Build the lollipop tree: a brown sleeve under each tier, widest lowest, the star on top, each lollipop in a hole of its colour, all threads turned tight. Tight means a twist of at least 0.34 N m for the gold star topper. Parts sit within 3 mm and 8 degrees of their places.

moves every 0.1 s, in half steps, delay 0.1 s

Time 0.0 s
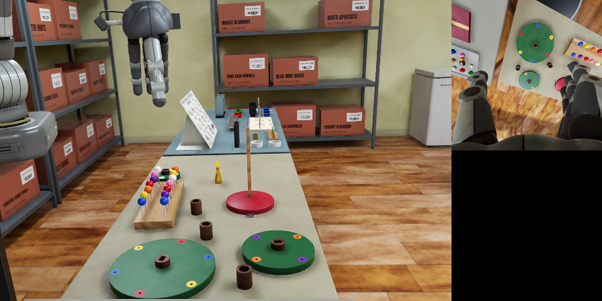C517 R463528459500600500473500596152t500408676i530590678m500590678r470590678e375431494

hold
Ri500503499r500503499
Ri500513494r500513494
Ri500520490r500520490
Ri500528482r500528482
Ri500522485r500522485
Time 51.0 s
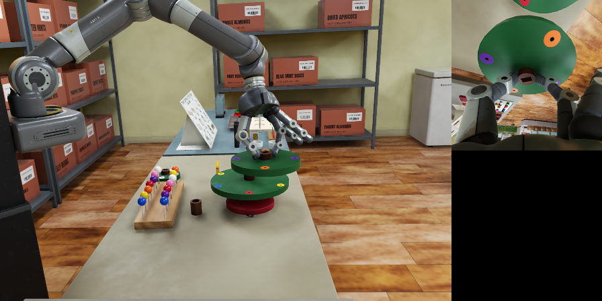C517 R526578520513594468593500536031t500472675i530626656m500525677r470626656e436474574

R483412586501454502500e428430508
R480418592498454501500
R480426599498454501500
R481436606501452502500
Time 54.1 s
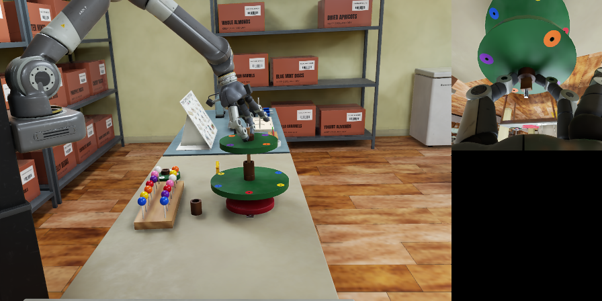C517 R516584571531594486541500591031t500472675i530626656m500525677r470626656e415458581

R497558500
R499536498
R497516500
R499504498
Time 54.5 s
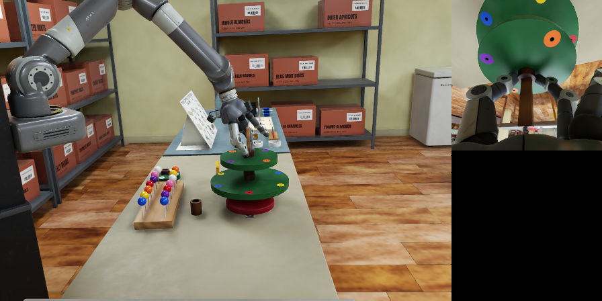C517 R516596571531594486541500591031t500472675i530626656m500525677r470626656e421464583

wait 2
R500502500t500516495m500475491
Rt500499500m500499500
Rt500498500m500501500
Rt500497500m500502500
Rt500497500m500503500
R497502500t500492500m500509500
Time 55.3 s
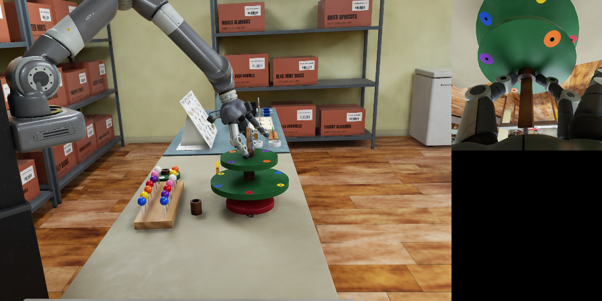C517 R516596571531594487541499591035t500469675i530626656m500528678r470626656e422464583

R486500505t500487501i500499501m500513500r500499501
R469496512t500485501m500514500
R439490522500494500500t500487501m500511500
R412488527501488502500t500495500m500502500
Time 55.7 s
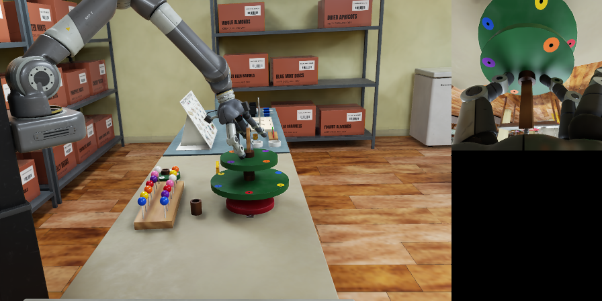C517 R513596572531594487541499591056t500459676i530626656m500539678r470626656e419463584

R393498519501482504500t500502500m500498500
R387514504502474509500m500496500
R394538484502472509500t500504500
R409556464502472509500
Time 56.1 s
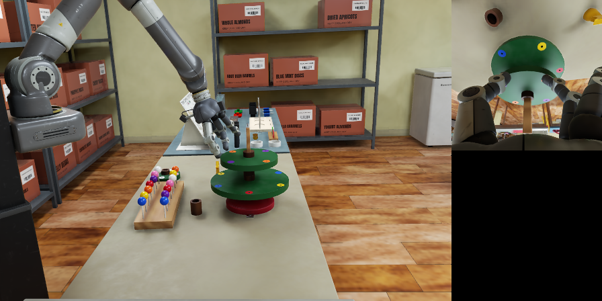C517 R490596576530595492527499596062t500456676i530625657m500541678r470625657e409452579

R433564456502474509500
R456562453501478507500
R466564453501480507500
R473570452501480507500
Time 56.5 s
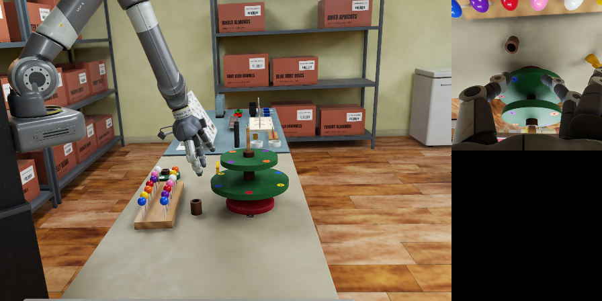C517 R475609567526597498508500600059t500458676i530625657m500540678r470625657e418451567

R482574453501478507500
R490560467502484506500
R497538482501490504500
R498518494
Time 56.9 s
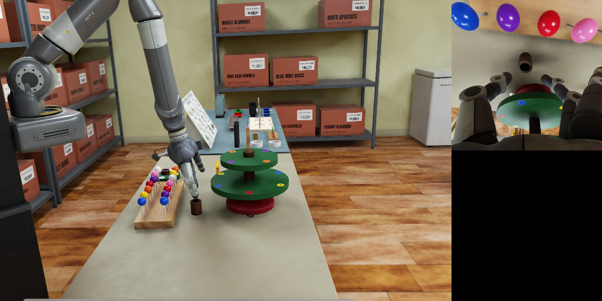C517 R470624558521598501493500600059t500458676i530625657m500540678r470625657e433460554

hold
hold
hold
hold
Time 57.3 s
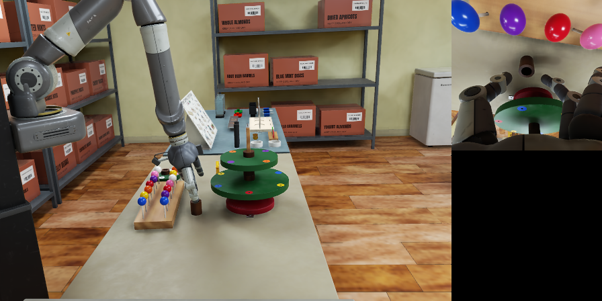C517 R470626557520598502491500600059t500458676i530625657m500540678r470625657e435462553

R500508500t500504500m500496500e507506489
R500518500t500505500m500495500e514514489
R502530499t500505500e522526496
R502536499502500499500t500505500m500495500e527532499
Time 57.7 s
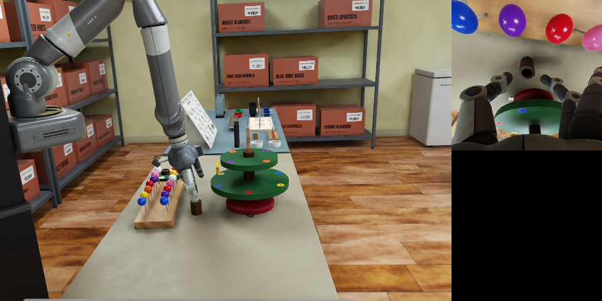C517 R470628557520598502491500600054t500460676i530625657m500537678r470625657e436464552

R500532500t500505500m500495500e523528500
R500520500t500505500e514518499
R500510500t500505500m500496500e506508498
Rt500505500m500496500e502502499
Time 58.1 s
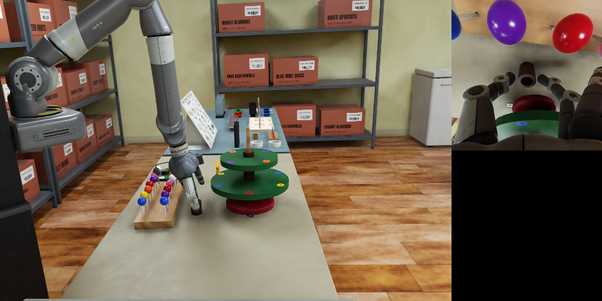C517 R470635557521598502491500600044t500465676i530625657m500532678r470625657e441470552

Rt500505500m500496500
Rt500505500m500496500
Rt500505500m500496500
Rt500501500m500499500
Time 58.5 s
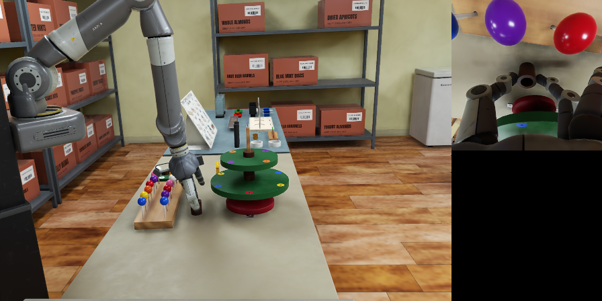C517 R470635557521598502491500600034t500470676i530625657m500528678r470625657e441470552

Rt500505499i500498501m500492498r500498501
Rt500510497i500495505m500484495r500495505
R500498500t500514495i500493506m500478492r500492506
R500486500t500514495i500492506r500492506
R500472503t500515495i500492506m500478493r500492506
R503446510500502500500i500492506r500492506
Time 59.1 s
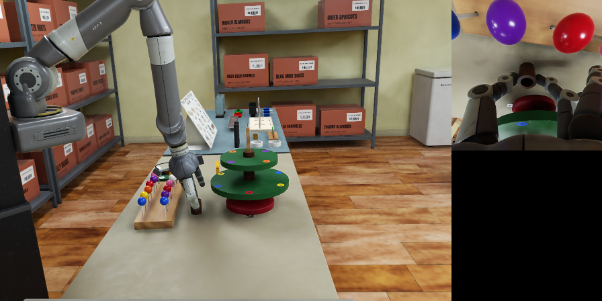C517 R470634557521598502491500600030t500473676i530618662m500526677r470617663e441469552

R505424519500506500500i500492505r500492505
R510406530500508500500i500492505m500478492r500492505
R515398536498508501500i500492505r500492505
R522398538498508501500i500492505r500492505
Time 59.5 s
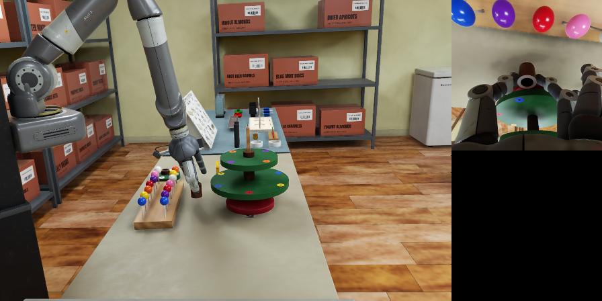C517 R471618561521598502494499600030t500473676i530608669m500526678r470608669e428456555

R528398539498510501500i500492505r500492505
R535398536500510500500i500494503r500493504e423462532
R542398531500510500500e436470522
R550400525498510501500
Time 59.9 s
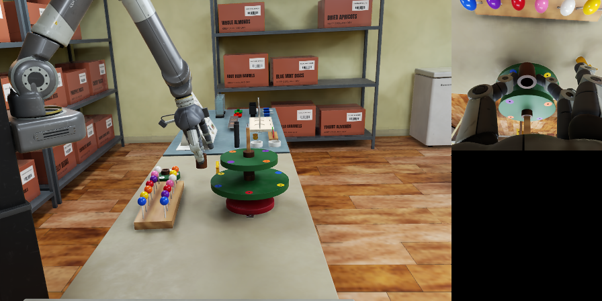C517 R477595569521598500501499600030t500473676i530599675m500526678r470599675e410445562

R558402516498510501500i500497501
R565408508500508500500
R570412499500508500500
R578420490498510501500
